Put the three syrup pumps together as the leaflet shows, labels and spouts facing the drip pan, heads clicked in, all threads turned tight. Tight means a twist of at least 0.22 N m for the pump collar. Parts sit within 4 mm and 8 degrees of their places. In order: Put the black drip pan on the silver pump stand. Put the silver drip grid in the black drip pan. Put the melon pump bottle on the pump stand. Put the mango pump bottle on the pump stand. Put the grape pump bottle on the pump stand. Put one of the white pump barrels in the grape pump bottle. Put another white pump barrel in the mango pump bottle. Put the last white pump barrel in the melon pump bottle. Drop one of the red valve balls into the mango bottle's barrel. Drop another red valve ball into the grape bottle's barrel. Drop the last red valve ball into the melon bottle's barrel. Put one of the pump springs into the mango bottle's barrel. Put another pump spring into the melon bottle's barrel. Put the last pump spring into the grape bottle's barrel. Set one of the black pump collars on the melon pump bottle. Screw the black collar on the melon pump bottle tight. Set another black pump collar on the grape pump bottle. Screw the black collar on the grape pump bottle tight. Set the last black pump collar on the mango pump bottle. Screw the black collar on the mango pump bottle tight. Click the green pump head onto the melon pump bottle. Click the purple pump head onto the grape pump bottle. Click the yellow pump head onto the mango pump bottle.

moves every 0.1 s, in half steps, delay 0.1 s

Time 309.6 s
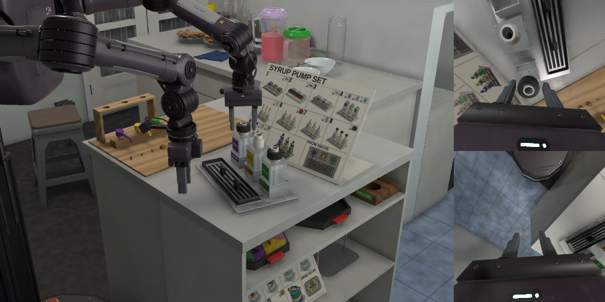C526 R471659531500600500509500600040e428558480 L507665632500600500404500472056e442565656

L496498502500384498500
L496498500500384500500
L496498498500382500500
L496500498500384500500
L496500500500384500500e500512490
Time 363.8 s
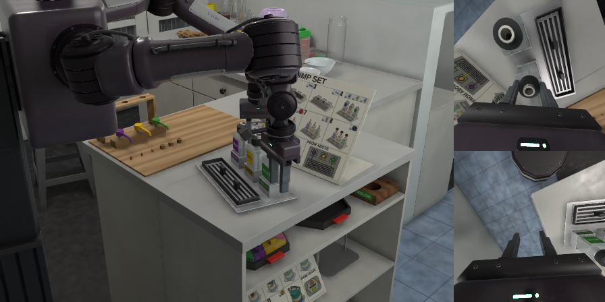C526 R528660531500600500459500591040e516557466 L519666610500600500400500499042e452558613

hold
hold
hold
L496498500
L496490500
L496478500
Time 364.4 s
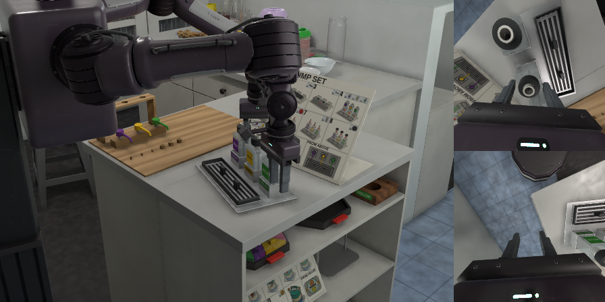C526 R528660532500600500459500591040e516557466 L519665610500600500400500500058e452558613

L496460500
L494448502500498500500
L484446512500484500500
L472454521498466500500
L453472541498444500500
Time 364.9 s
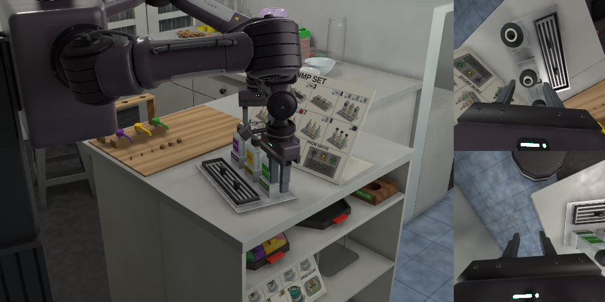C526 R528660531500600500459500591040e516557466 L517654612500600500400500491058e447550618

L437492555500426502500
L427506567500412500500
L421512570498404500500
L417514570498400500500
L419516570500400498500
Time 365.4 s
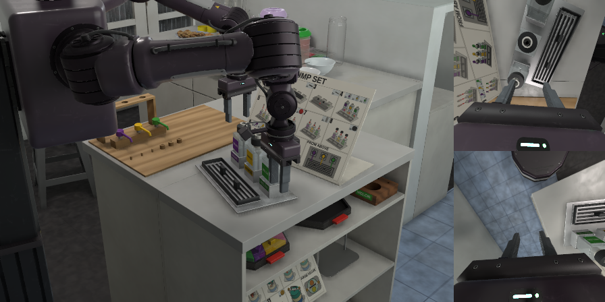C526 R528659532500600500459500591040e516557466 L499654628500600499436500424058e427554634

L421516570500400498500
L421514570500400500500
L421514570500400500500
L421514570500400500500
L419514570502400500500
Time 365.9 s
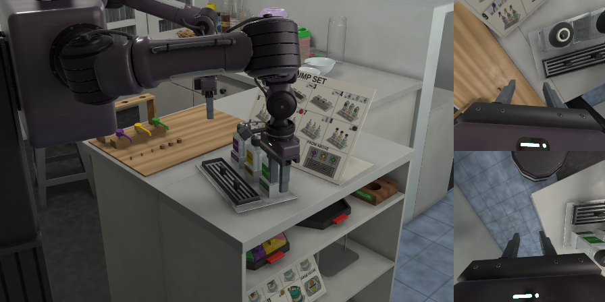C526 R528659532500600500459500591040e516557466 L477658649502600500525499403058e405561643

L419514570502400500500e440512509
L421514570502400500500
L423512570502402500500
L421514568502402500500
L419514568502400500500
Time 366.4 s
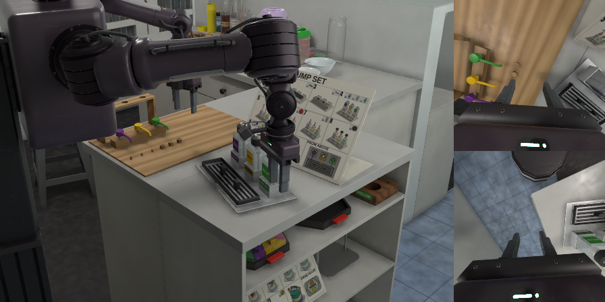C526 R528659532500600500459500591040e516558466 L456663669501600502593500465058e389565645

L421514570502400500500
L423512568502402500500
L429512561502412500500e490504500
L439510551502426500500
L457504535502446500500
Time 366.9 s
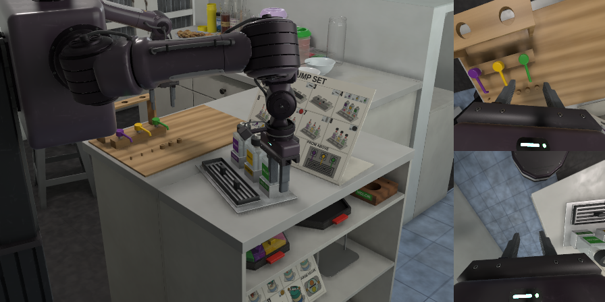C526 R528659532500600500459500591040e516557466 L435667688498600503586500551058e382568644

L474502519500468500500
L488500508500486500500
hold
L500496498502498500500
hold
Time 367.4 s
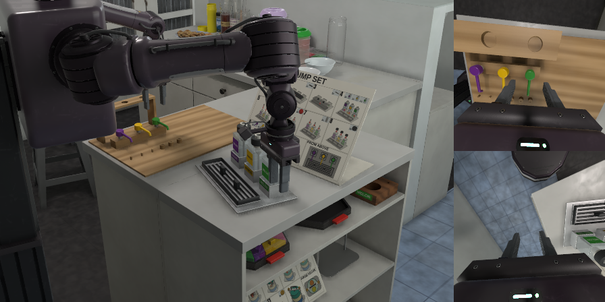C526 R528659532500600500459500591040e516557466 L430668692498600502573500568058e381568644

L498498496500500500500
L498498496
L498500496500500500490
L498508500
L498518502
L498538502
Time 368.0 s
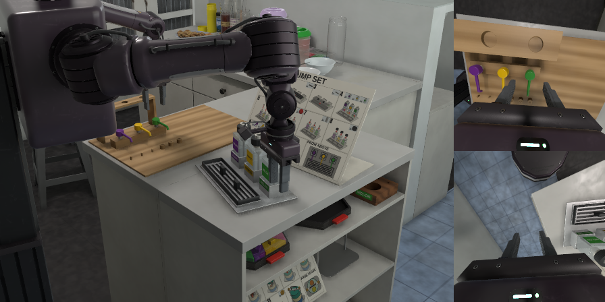C526 R528659532500600500459500591040e516557466 L430669693498600503573500569050e383569644

L496554502
L496556500
L498546498
L498526496
L498510498
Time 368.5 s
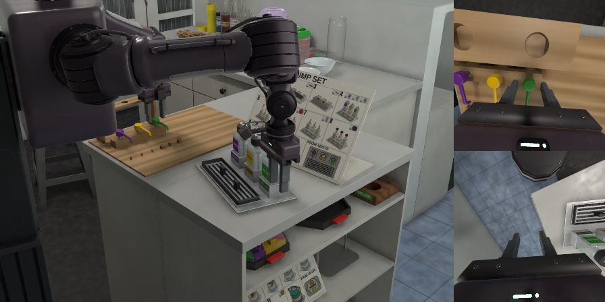C526 R528659532500600500459500591040e516557466 L430683693497600502573500569048e388574644

L500502498
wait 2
L498498498
hold
L498498496500500500460
L498498496500500500460
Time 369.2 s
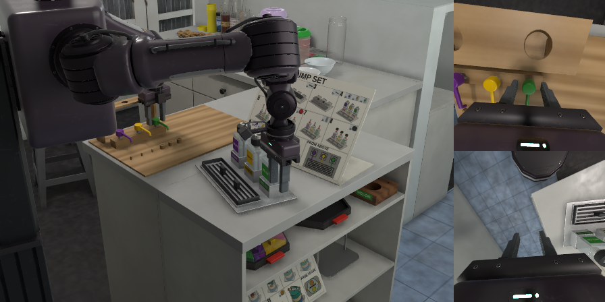C526 R528659532500600500459500591040e516557466 L430684694498600503573500569048e388574644

L498498496500500500460
L500498496500500500460
L500496498500500500469
hold
L498492496
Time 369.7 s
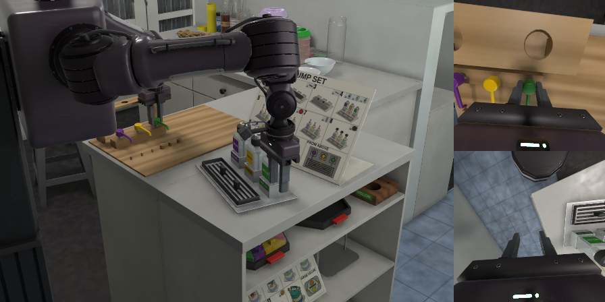C526 R528659532500600500459500591040e516557466 L430684694498600502573500569026e389575644

L498484496
L498470496
L500452496
L506440490500504500500
L516436478500510500500
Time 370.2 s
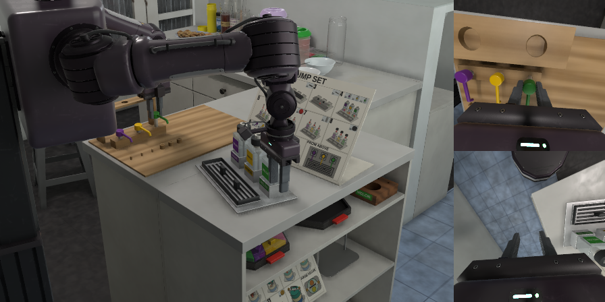C526 R528659532500600500459500591040e516557466 L430675693498600503573500568026e384571644

L531442461500518502500
Re500500506 L549454443500528500500e506480502
L565466427500536500500
L576472418498540500500
L580476412498544500500
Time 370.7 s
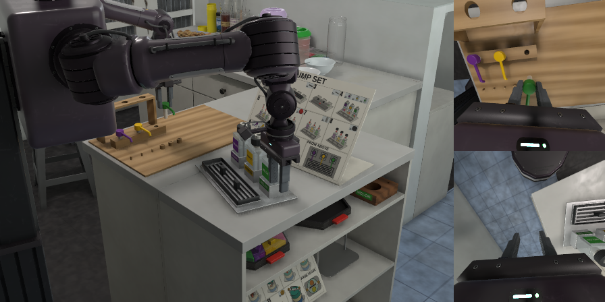C526 R528659532500600500459500591040e516557466 L445663677498600503589500545026e384567644

L580476410498544500500
L580476410498544500500
L578476412498544500500
L578476412500544498500e566484495
L580476410500544498500
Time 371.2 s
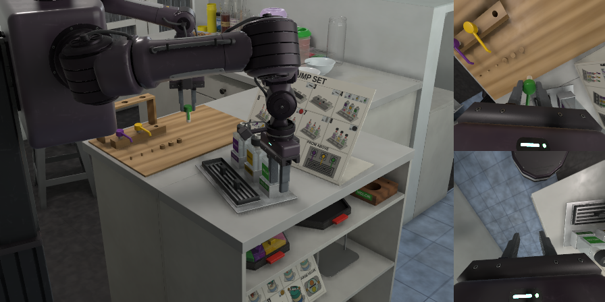C526 R528659532500600500459500591040e516557466 L467657653500600503600500504026e398564644

L580474410498544500500e584476486
L580476410498544500500e588474480
L580476412498544500500e593476472
L578476412498544500500e591478466
L578476412500544500500e593472456
